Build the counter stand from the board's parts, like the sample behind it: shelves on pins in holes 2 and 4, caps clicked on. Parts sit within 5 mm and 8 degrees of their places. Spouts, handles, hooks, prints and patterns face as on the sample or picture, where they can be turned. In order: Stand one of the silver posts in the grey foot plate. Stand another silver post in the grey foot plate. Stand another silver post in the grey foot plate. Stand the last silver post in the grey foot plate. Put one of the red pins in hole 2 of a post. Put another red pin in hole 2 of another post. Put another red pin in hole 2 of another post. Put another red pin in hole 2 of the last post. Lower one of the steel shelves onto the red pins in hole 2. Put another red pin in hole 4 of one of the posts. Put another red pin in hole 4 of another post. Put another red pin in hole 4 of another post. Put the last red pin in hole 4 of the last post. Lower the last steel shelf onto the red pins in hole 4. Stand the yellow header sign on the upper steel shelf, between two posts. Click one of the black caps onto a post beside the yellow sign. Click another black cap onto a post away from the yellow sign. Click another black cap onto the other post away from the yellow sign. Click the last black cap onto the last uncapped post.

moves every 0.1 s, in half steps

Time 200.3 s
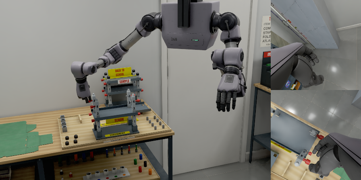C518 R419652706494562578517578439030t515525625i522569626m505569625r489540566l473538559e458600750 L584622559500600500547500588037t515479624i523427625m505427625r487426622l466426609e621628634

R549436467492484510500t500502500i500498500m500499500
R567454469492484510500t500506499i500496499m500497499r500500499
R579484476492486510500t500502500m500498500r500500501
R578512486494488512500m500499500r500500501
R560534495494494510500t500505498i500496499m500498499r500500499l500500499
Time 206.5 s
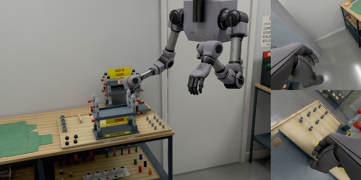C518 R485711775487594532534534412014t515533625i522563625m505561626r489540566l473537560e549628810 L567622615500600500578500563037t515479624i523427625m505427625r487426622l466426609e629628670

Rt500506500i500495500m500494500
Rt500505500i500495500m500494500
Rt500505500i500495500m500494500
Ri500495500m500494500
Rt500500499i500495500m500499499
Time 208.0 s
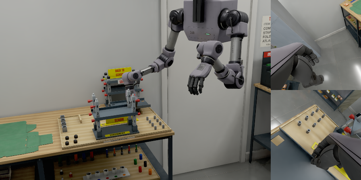C518 R484701775486594530535533412000t515540624i521553625m505552626r489540559l473538555e549627815 L567622615500600500578500563037t515479624i523427625m505427625r487426622l466426609e629628670

R467430480496496506500m500479487r500501497l500501498
R456428469494496507500
R451422458493498505500
R448420451494500501500i499483492r500501499l500501498
R452420447493504494500
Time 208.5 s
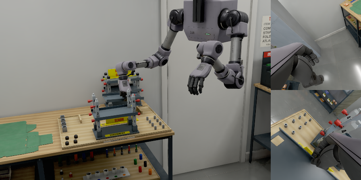C518 R472680764483596523535528411000t515540624i521553625m505552626r488541556l473539552e539624815 L567622615500600500578500563037t515479624i523427625m505427625r487426622l466426609e629628670

R455416443492506492500
R458414444493508490500r500501500l500501499
R461412443495508489500
R467416440496504491500
R472420436495502493500
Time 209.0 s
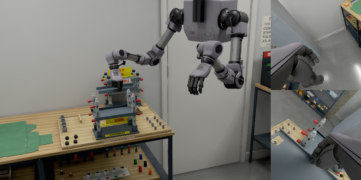C518 R462657748493598517532518407000t515540624i521553625m505552626r488543556l472540551e524620802 L567622615500600500578500563037t515479624i523427625m505427625r487426622l466426609e629628670

R477426429494498496500
R483432422496494502500
R492444412500492504500
R498456402503492507500t506538479m500478486
R505472397510494509500
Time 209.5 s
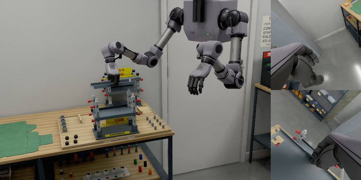C518 R459642724490598515537517409000t515540624i521553625m505552626r488543556l472540551e518617777 L567622615500600500578500563037t515479624i523427625m505427625r487426622l466426609e629628670

R508486394514496507500
R508500396516500506500
R508510409518504505500
R508518424516504502500
R507522442513504501500
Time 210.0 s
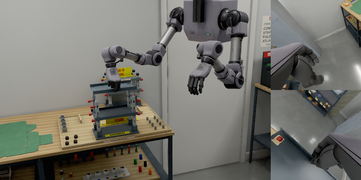C518 R461645700489595528536531412000t515540625i521553625m505552626r488543556l472540551e522608747 L567622615500600499578500563037t515479624i523427625m505427625r487426622l466426609e629628670

R505518463510502502500
R504512479505500502500
R500506491
hold
hold
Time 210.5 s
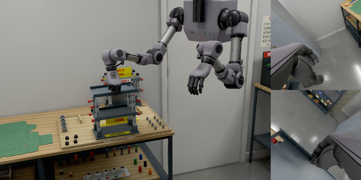C518 R462647696488594531535533412000t515540625i521553625m505552626r488543556l472540551e523605742 L567622615500600500578500563037t515479624i523427625m505427625r487426622l466426609e629628670

R500498500503502501500
Ri499484492m500478485
R500498500503500501500
hold
hold
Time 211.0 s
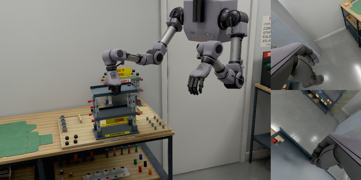C518 R462647696488594532534534412000t515540625i521553625m505552626r488543556l472540551e523605742 L567622615500600500578500563037t515479624i523427625m505427625r487426622l466426609e629628670

R500500500
R500502500502498499500
R500506500500496500500
R497508499498494501500
R498514501
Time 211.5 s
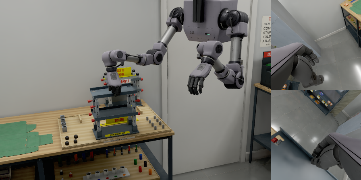C518 R462649696487594530537533413000t515540625i521553625m505552626r488543556l472540551e523605742 L567622615500600500578500563037t515479624i523427625m505427625r487426622l466426609e629628670

R498516501502498499500
R500518500502498499500
R500518500i499484493m500477484
R500522500
R500520500
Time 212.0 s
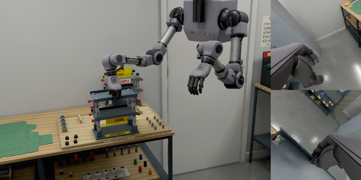C518 R462655696488595530538533414000t515540625i521553625m505552626r488543556l472540551e523606743 L567622615500600500578500563037t515479624i523427625m505427625r487426622l466426609e629628670

R500514500
R500508500
hold
hold
hold
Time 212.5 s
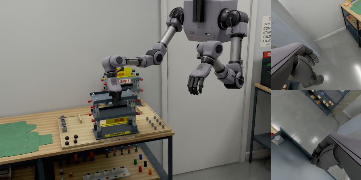C518 R462657696488595530538532413000t515540625i521553625m505552626r488543556l472540551e523606743 L567622615500600500578500563037t515479624i523427625m505427625r487426622l466426609e629628670

hold
R499502498
R499506498
R500510500
R500512500
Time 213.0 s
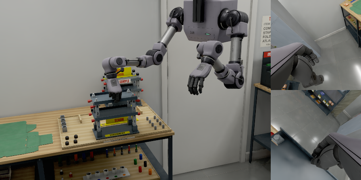C518 R462659696488595530538532413000t515540625i521553625m505552626r488543556l472540551e523606743 L567622615500600500578500563037t515479624i523427625m505427625r487426622l466426609e629628670

R500514500
R500512500
R500510500
R498506501500500500500t504529486i499488495m500482488
R497502499t501510497i500496499m500493497
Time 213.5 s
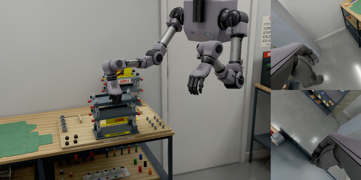C518 R462662696488595529538532413000t515540625i521554625m505552625r488543556l472540551e523606743 L567622615500600500578500563037t515479624i523427625m505427625r487426622l466426609e629628670

Rt500499500i500501500m500501500
R502502499
Ri500501500m500502500
Rt500500499i500501500
Rt500498499i500503500m500503500
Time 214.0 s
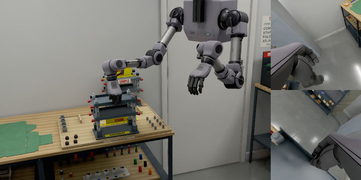C518 R462662696488595530538532413003t515537625i521556625m505554626r488543556l472540551e523606743 L567622615500600500578500563037t515479624i523427625m505427625r487426622l466426609e629628670

Rt500494499i501507500m500507500r500499503l500499502
Rt500491500i501511500m500510500r500499505l500499504
Rt500493500i501508500r500499505l500499505
Rt500497500i500503500r500499505l500499505
Ri500499500r500499505l500499504
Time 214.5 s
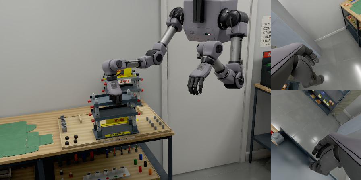C518 R462662696488595530538532413021t515529624i522566625m505564626r489541563l473538557e523606743 L567622615500600500578500563037t515479624i523427625m505427625r487426622l466426609e629628670

Rr500499504l500499503
hold
hold
R500494500l500500501
R501488497
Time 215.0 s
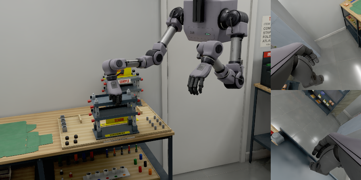C518 R462661696487595530538532413021t515529624i522564625m505565626r489540566l473538559e523606743 L567622615500600500578500563037t515479624i523427625m505427625r487426622l466426609e629628670

R503476492
R502464490
R495456498498498501500
R487448510496498502500
R477450532494496501500
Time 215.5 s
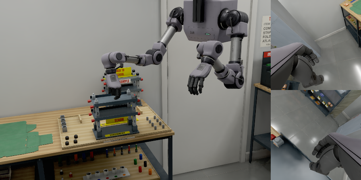C518 R460650696486595528539531413021t515529624i522564625m505565626r489540566l473538560e522605743 L567622615500600500578500563037t515479624i523427625m505427625r487426622l466426609e629628670

R472458554489496500500
R471472578485496500500
R474486595482496499500t500499500i500501500m500501499
R476500605479496498500
R483512604479496496500m500501500
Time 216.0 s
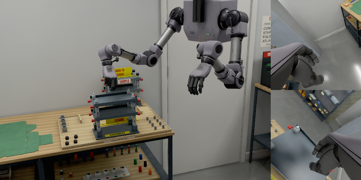C518 R453646719485598511543516411022t515528624i522565625m505565625r489540566l473538560e516613765 L567622615500600500578500563037t515479624i523427625m505427625r487426622l466426609e630628670

R490522605477498497500
R495528603476498500500
R503536601476498504500
R509544594475498507500
R517556589474498511500
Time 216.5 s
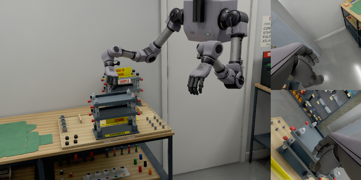C518 R454655745482598489545498411023t515528624i522565625m505566625r489540566l473538560e518615806 L567622615500600500578500563037t515479624i523427625m505427625r487426622l466426609e630628670

R521568578475500513500
R523582557478500514500
R521588539482500514500
R521594523486502513500
R520596511491502509500
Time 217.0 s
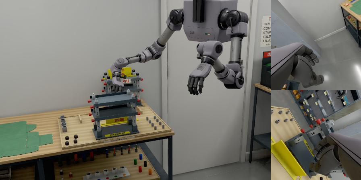C518 R459678756470591473545488412023t515528624i522565625m505566625r489540566l473538560e528614826 L567622615500600500578500563037t515479624i523427625m505427625r487426622l466426609e629628670

R517586499493502505500
R518580492495504504500
R518564492
R516554493500502500500
R511534495
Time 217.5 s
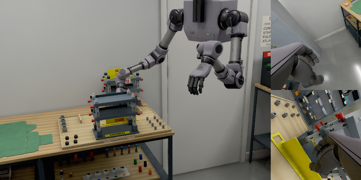C518 R464696755467590470543487411023t515528624i522565625m505566625r489540566l473538560e534621817 L567622615500600500578500563037t515479624i523427625m505427625r487426622l466426609e629628670

R507520497
R504510498
hold
hold
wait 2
R497504499
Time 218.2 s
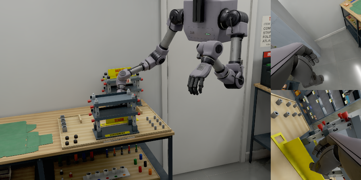C518 R464698754467590471543487411023t515528624i522565625m505566625r489540566l473538560e534622816 L567622615500600500578500563037t515479624i523427625m505427625r487426622l466426609e629628670

R495508498
R492514492498502501500
R491520491
R492522492
R490522493t500501500i500499500m500498500
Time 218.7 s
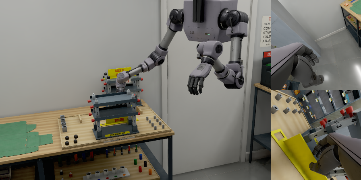C518 R462703753467590470543486411023t515528624i522565625m505566625r489540566l473538560e532622810 L567622615500600500578500563037t515479624i523427625m505427625r487426622l466426609e629628670

R493516494t500504500i500496500m500495500
R498508496m500495500
R500504500t500504500i500496500m500495500
R500502500t500503500i500496500m500495500
Rt500503500i500496500m500495500
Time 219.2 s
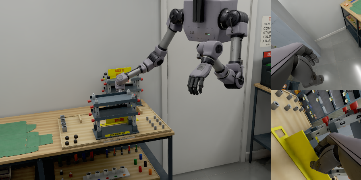C518 R462705752467590470543486411012t515533624i522560625m505559626r489540566l473538560e530622807 L567622615500600500578500563037t515479624i523427625m505427625r487426622l466426609e629628670

Rt500504500i500495500m500495500
R500500500i500495500m500494500
Rt500504500i500495500m500495500
Rt500504500i500495500
Rt500505499i500497499m500497498
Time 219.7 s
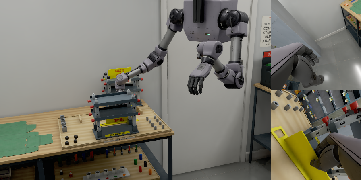C518 R462705752467590470543486411002t515537625i521554626m505552626r489540566l473538560e530622807 L567622615500600500578500563037t515479624i523427625m505427625r487426622l466426609e629628670

Rt502518493i499492496m500491495r500500498l500500498
R500494500t504529486i499486493m500485491r500500497
R498484501t504532483i499484492m500484490l500500497
R493470503t504531484i499482492m500483490r500500497
R485454505502500499500r500500497l500500498
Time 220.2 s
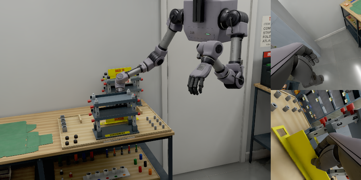C518 R461702752467590470543486411000t515540623i521553625m505551625r489540563l473538557e531622810 L567622615500600500578500563037t515479624i523427625m505427625r487426622l466426609e629628670

R472434506504500500500l500500498
R463418505505500502500r500500497l500500498
R460408503504502505500
R464404498504502505500r500501497l500501498
R471400493504502505500
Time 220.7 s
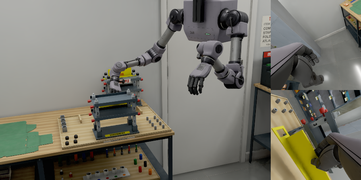C518 R453682753465590474542491410000t515539624i521553625m505551625r489540559l473538554e527617818 L567622615500600500578500563037t515479624i523427625m505427625r487426622l466426609e629628670

R475398487502502505500
R480398480501502506500r500501499l500501498
R486396473502502505500
R496400467505502502500
R505404456504502500500r500501499l500501499
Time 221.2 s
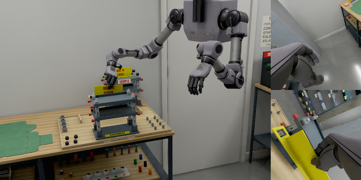C518 R447651747460589479540497409000t515539624i521553625m505551625r488542556l472539551e522611823 L567622615500600500578500563037t515479624i523427625m505427625r487426622l466426609e629628670

R510418443504500498500
R515434434503500497500
R516458436500500496500
R517480444498502495500
R514496463
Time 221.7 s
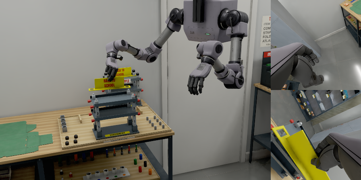C518 R451636732463591481539497408000t515539624i521553625m505551625r488543556l472540551e519616807 L567622615500600500578500563037t515479624i523427625m505427625r487426622l466426609e629628670

R510502478497500497500
R506504493497500499500
hold
hold
hold
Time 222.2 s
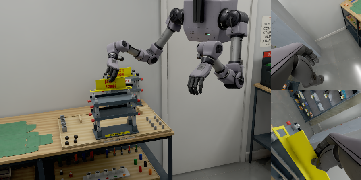C518 R453637729463591479539495408000t515539624i521553625m505551625r488543556l472540551e521617805 L567622615500600500578500563037t515479624i523427625m505427625r487426622l466426609e629628670

hold
hold
R498498501500498500500
R498498501497494499500
R498500501497492497500
R498502501496490495500
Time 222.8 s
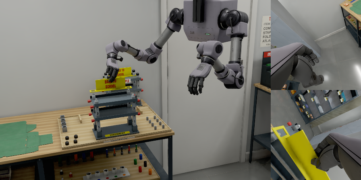C518 R453637729466591476543493410000t515539624i521553625m505551625r488543556l472540551e519616805 L567622615500600500578500563037t515479624i523427625m505427625r487426622l466426609e629628670

R498508501497492497500
R498514501497494499500
R500518500
R499520498
R500524500
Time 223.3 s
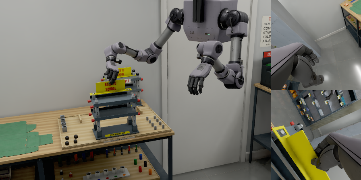C518 R452641729468591473546491412000t515539624i521553625m505551625r488543556l472540551e519616805 L567622615500600500578500563037t515479624i523427625m505427625r487426622l466426609e629628670

R502522499
R500518500
R500510500
R500504500
hold
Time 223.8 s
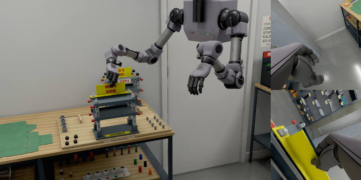C518 R453645729468591473546491412000t515539624i521553625m505551625r488543556l472540551e520617804 L567622615500600500578500563037t515479624i523427625m505427625r487426622l466426609e629628670

hold
hold
R501504502
R501508502
R500514500
R500518500
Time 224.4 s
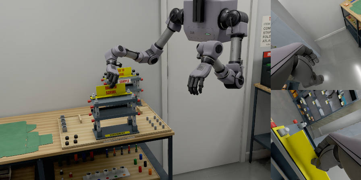C518 R453647729468591473546491412000t515539624i521553625m505551625r488543556l472540551e521618804 L567622615500600500578500563037t515479624i523427625m505427625r487426622l466426609e629628670

R500516500
R500508500t503524489i499486493m500488493
R500504500t501508497i500495498m500496498
Rt500499500i500501500m500501500
hold
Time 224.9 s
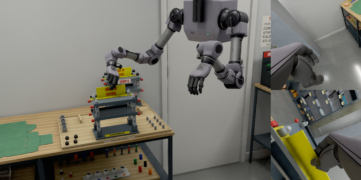C518 R453649729467591473546491412001t515537624i521554625m505552626r488543556l472540551e522618804 L567622615500600500578500563037t515479624i523427625m505427625r487426622l466426609e629628670

Ri500501500m500501500
Rt500500499i500501500
Rt500498500i500503500m500503500
Rt500493500i501507499m500509499r500499503l500499502
Rt500490501i501509500m500512500r500499505l500499504
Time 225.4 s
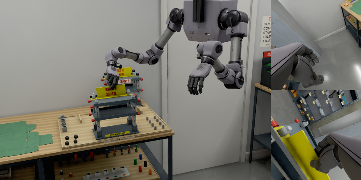C518 R453649729468591473546491412011t515533624i522560625m505559625r488542557l472540552e522618804 L567622615500600500578500563037t515479624i523427625m505427625r487426622l466426609e629628670

Rt500493500r500499506l500499505
Rt500497500r500499506l500499505
Rm500501500r500499505l500499504
Rl500499503
Rr500499502l500499502
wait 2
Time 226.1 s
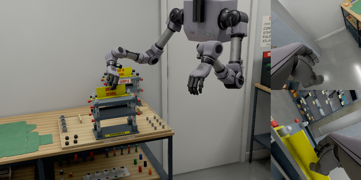C518 R453649729468591473546491412022t515528624i522565625m505565625r489540566l473538559e522618804 L567622615500600500578500563037t515479624i523427625m505427625r487426622l466426609e629628670

Lt500501500i500498500m500499500
Lt499508502i501490502m500494501r500506498l500502500
Lt499519502i502482502m500484502r501519487l503515496
Lt500527500i502474500m500474501r502531468l507533480
Lt501524497i502478497m500474499r501526454l506533463
Lm500483498r500514463l503519458
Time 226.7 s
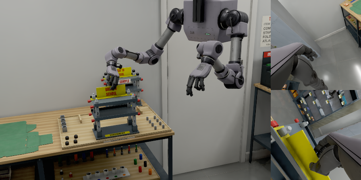C518 R453649729468591473546491412022t515528624i522565625m505565625r489540566l473538559e522618804 L567622615500600500578500563091t515506625i525400626m505401627r489458589l473459589e629628670

Lt500506498r500503481l500504472
Lr500501493l500500490
Lr500499495l500499496
Lt500496501i500503501
R501496502 Lt500491501i499507501m500504500
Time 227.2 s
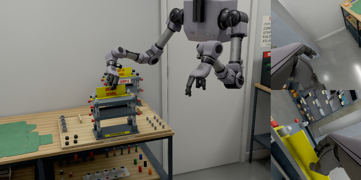C518 R453649729468591473546491412022t515528624i522565625m505565625r489540566l473538559e522618804 L567622615500600500578500563096t515511623i526395625m505394625r489460566l473462560e629628670

R503492503 L500502500t500488501i499510501m500507500
R507482506 Lt500488501i499511500m500510500
R510470509 L500504500t500489500i499510500m500511500
R514460511499504498500 L500508500503500501500t500489500i499510500m500511500
R516458512498510496500 L501510502t500489500i499510500m500511500
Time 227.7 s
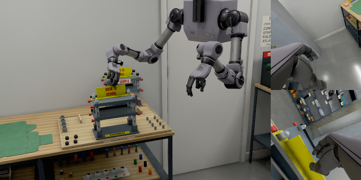C518 R455643731467591474545490411022t515528624i522565625m505565625r489540566l473538559e521617809 L567623615500600501578500563068t515493624i524412626m505408625r489460566l473462560e630628670

R516462511499516494500 L503510501503500501500t500489500i499511500m500511500
R514466507500524491500 L500510500t500489500i499511500m500511500
R514470502500530489500 L502510499503500501500i500505500m500511500
R513474505501532487500t500499500i500502500m500501500 L502512499t500498500i500505500m500505500
R512478503501532487500t500496500i500505500m500505500 L502512499503500501500t500498500m500505500
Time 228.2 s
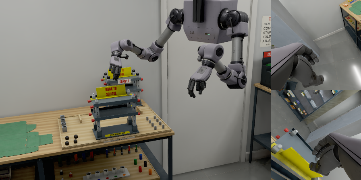C518 R459635733470593480526488404022t515528624i522565625m505565625r489540566l473538559e523616816 L567625615499600503578499563040t515480624i523425626m505424625r489460566l473462560e633628670

R510480502501534487500t500492500i501508500m500508500 L500512500t500495499i500505499m500503499
R512482501501534487500 L502512499503502501500t500501500i500501500m500501500
R511482504501534487500 L501512502t500501500m500501500
R510484502501534487500 L502512499503500501500t500501500
R510486502501534488500 L500512500503500503500
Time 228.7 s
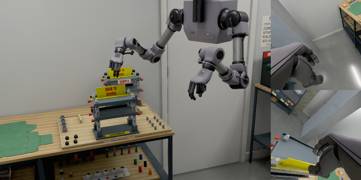C518 R462629734478597490489487401038t515520624i523573625m505573626r489540566l473538559e526618814 L567629615498600505578498562037t515479624i523428626m505427625r489460566l473462560e637628670

R509486500501534488500 L502510499503500501500
R507488501499534487500 L503510501503500501500
R507486501500534489500 L498508501
R507490501502534490500 L500506500
R506490499502534490500 L500504500502500499500
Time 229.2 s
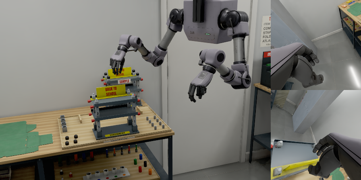C518 R465625735487599496456490411038t515520624i523573625m505573626r489540566l473538559e530623805 L567632615497600507578498562036t515478624i523427626m505427625r489460566l473462560e639628670

R507490501500534489500
R509490500501534488500
R509490500502534490500
R509490500502530490500
R510490502502526490500
